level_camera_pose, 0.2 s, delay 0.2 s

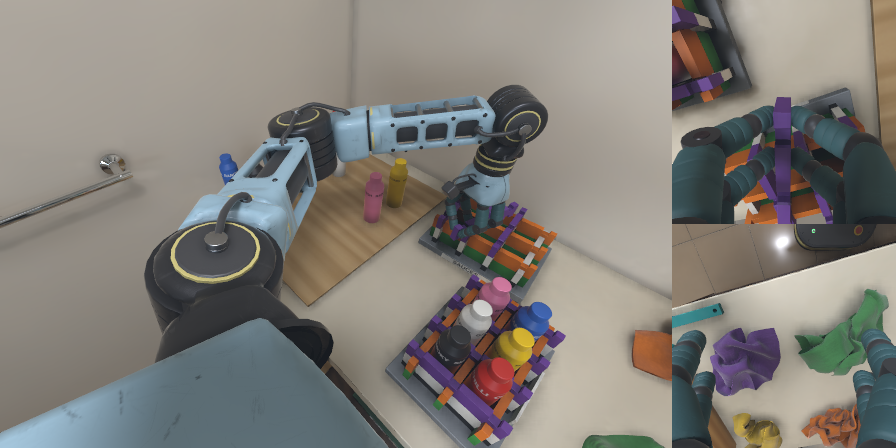R 422 289 -180, 0 100 0, -47 0 88, 112, tips 19 -66 131, 19 66 131, -19 66 131, -19 -66 131. L 251 419 415, -1 100 -1, -43 0 90, 5, tips 19 9 130, 19 -11 131, -19 -11 130, -19 10 130. Base. Head 62 45. Camera 1452, 0 71 71, 100 0 0
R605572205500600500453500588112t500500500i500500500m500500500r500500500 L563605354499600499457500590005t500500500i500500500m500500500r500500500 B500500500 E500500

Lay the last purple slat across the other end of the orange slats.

L583605349500600500439500579000t500471481i500544463m500541465r500460468
